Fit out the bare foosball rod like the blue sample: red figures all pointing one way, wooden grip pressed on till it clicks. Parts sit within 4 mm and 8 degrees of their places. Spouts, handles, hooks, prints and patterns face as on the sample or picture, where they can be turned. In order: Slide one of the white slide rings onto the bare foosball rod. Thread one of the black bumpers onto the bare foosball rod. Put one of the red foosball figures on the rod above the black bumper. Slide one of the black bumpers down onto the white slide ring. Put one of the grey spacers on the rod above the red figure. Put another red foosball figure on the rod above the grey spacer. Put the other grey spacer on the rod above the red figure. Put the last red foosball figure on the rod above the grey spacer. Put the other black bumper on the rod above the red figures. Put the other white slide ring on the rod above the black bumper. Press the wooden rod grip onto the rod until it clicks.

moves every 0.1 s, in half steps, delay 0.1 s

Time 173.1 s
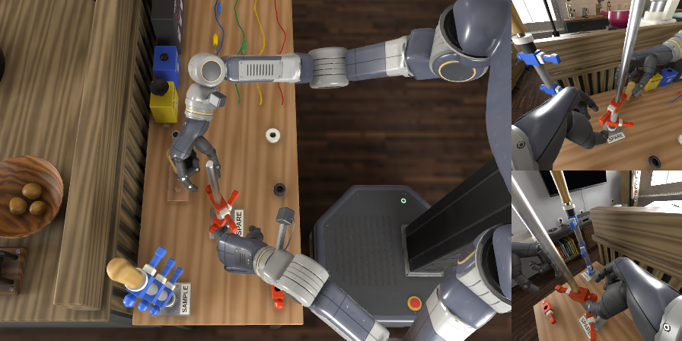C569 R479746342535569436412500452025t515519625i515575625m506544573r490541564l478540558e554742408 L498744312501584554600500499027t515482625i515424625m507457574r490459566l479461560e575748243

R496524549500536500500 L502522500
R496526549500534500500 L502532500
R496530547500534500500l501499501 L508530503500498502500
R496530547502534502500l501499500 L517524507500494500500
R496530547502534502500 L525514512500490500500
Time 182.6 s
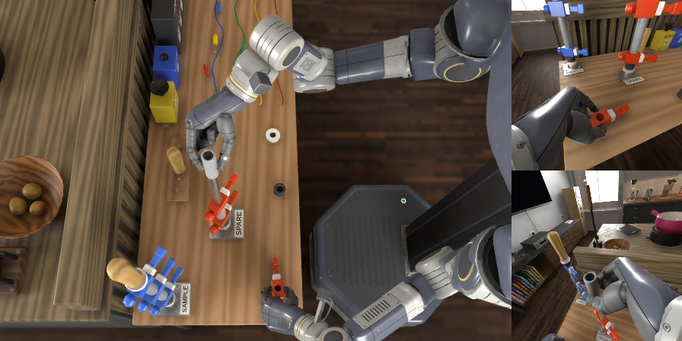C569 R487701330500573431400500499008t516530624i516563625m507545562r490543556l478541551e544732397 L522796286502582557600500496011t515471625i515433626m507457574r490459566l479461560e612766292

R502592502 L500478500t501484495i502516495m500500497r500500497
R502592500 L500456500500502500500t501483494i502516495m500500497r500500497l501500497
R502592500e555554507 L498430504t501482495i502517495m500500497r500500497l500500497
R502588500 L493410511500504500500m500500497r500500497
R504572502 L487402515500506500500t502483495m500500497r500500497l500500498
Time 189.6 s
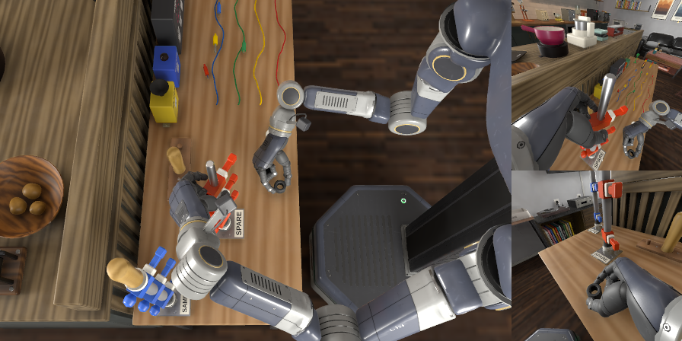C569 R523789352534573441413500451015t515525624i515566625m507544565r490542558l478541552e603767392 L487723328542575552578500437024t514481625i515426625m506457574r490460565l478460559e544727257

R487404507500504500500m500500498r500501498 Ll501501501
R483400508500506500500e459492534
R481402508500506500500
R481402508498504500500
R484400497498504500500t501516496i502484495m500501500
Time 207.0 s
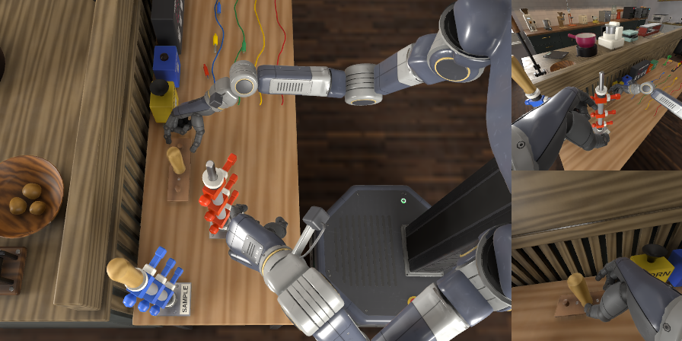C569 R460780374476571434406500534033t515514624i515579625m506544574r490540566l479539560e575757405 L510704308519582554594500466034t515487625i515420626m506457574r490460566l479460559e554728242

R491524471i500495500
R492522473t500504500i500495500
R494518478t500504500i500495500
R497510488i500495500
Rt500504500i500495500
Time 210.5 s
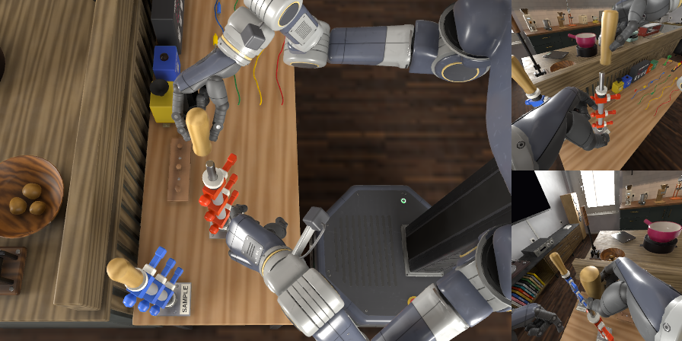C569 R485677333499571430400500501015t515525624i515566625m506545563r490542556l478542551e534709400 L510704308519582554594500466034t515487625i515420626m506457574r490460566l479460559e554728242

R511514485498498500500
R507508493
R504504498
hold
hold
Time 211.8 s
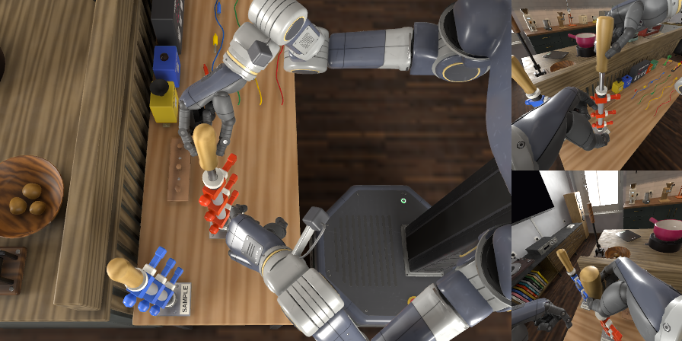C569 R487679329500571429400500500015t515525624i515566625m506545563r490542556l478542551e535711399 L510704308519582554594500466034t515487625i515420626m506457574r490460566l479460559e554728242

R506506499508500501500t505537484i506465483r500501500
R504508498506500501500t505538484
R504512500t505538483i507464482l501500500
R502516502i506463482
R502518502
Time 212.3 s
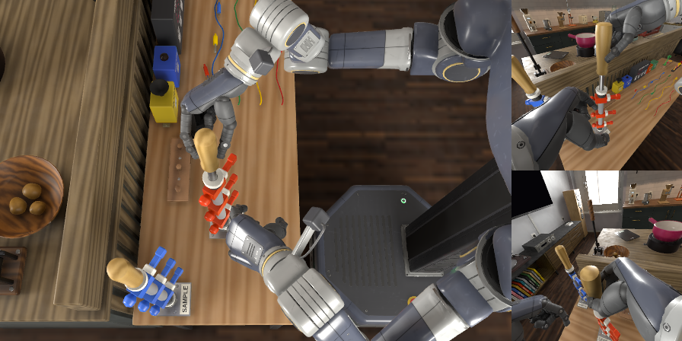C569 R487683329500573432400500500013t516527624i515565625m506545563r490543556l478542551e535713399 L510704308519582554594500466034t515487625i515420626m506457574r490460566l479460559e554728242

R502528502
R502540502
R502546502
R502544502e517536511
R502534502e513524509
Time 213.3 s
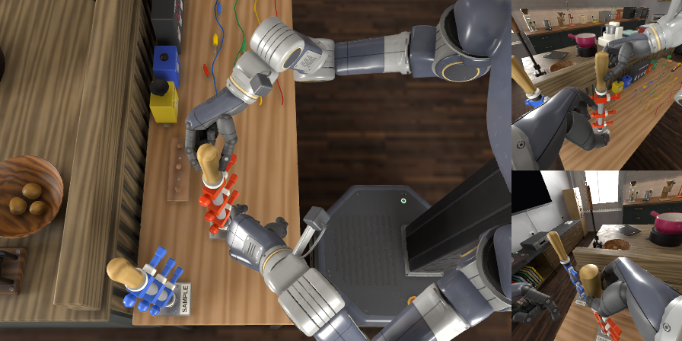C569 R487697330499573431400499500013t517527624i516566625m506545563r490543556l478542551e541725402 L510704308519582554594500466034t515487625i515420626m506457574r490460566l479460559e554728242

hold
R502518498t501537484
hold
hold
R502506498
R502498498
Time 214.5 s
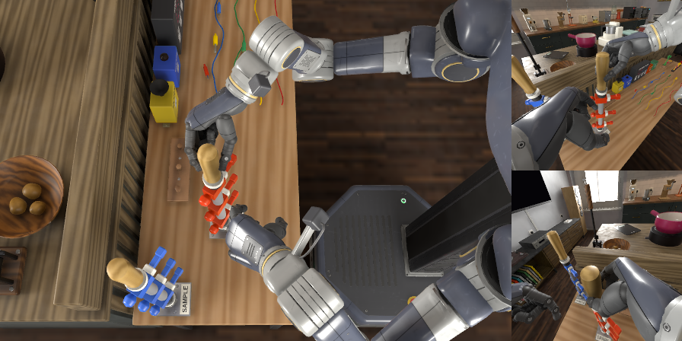C569 R487697329500573432400500500013t515527624i515566625m506545563r490543556l478542551e540724401 L510704308519582554594500466034t515487625i515420626m506457574r490460566l479460559e554728242

Rt500499500i500501500
Rt500498500i501502500
Rt500498500i500503500
R502500504t500497500i500504500
R504496520t500490500i500511500m500499505r500499502l501498502
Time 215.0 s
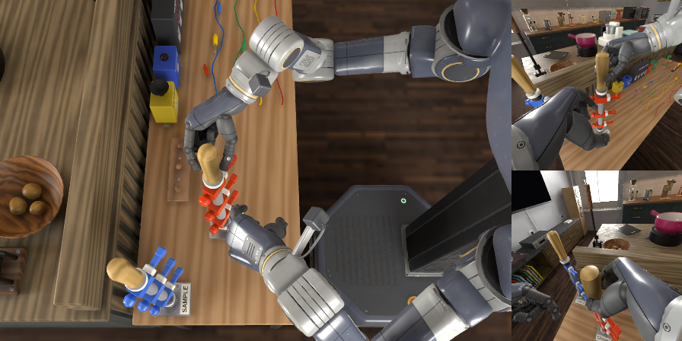C569 R487697330500573432400500500019t515523624i515570625m506545563r490543556l478542551e540724401 L510704308519582554594500466034t515487625i515420626m506457574r490460566l479460559e554728242

R508492539t500491500i500508500m500498507r500498506l500499503
R517488561t500495500i500505500m500499507r500499504l500498505
R528486572m500500506
R532486567r500500502l500500502e514502539
R533488553l501500502
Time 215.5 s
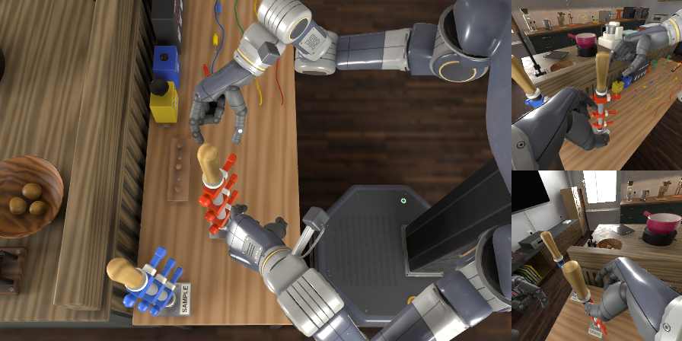C569 R492694345500573432400500500031t515515624i515578626m506543573r490541561l478540557e543725410 L510704308519582554594500466034t515487625i515420626m506457574r490460566l479460559e554728242

R529490538m500500501r500500502
R522494526r500500502l500500502
R516496517r500500502l500500502
R509498509r500500502
hold
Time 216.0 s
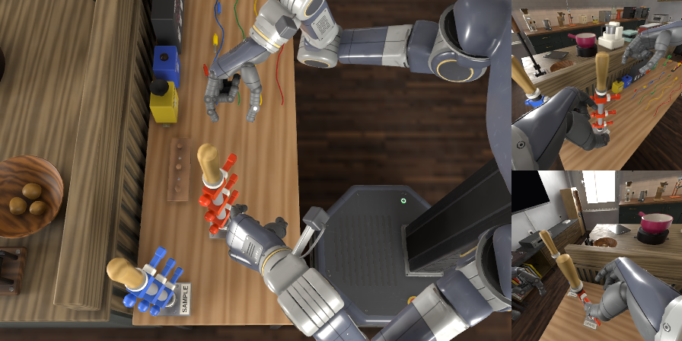C569 R497692352500573432400500500031t515515624i515578626m506543574r490541565l478539559e545726413 L510704308519582554594500466034t515487625i515420626m506457574r490460566l479460559e554728242

Rr500499501
hold
hold
hold
hold
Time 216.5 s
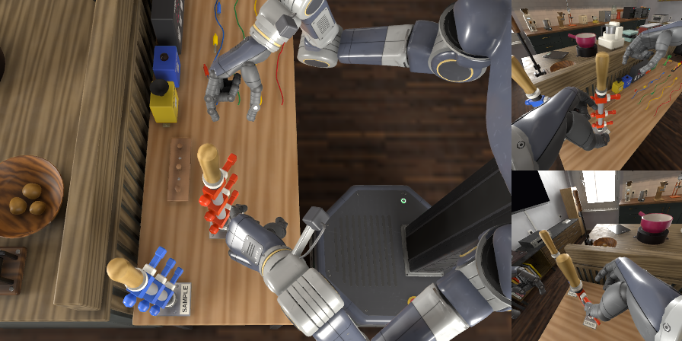C569 R497693352500573432400500500031t515515624i515578626m506543574r490540566l478539560e545726413 L510704308519582554594500466034t515487625i515420626m506457574r490460566l479460559e554728242

hold
hold
hold
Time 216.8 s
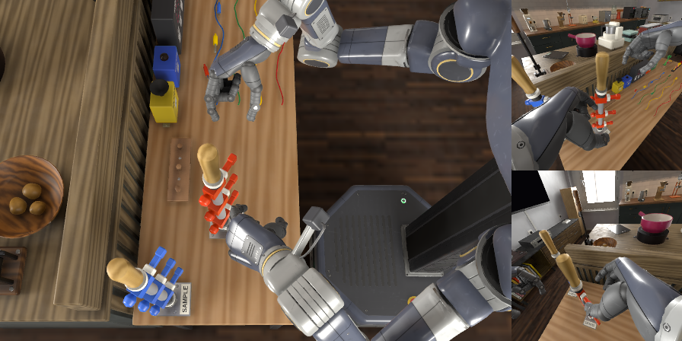C569 R497693352500573432400500500031t515515624i515578626m506543574r490540566l478539560e545726413 L510704308519582554594500466034t515487625i515420626m506457574r490460566l479460559e554728242

hold
hold
hold
hold
hold
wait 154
done
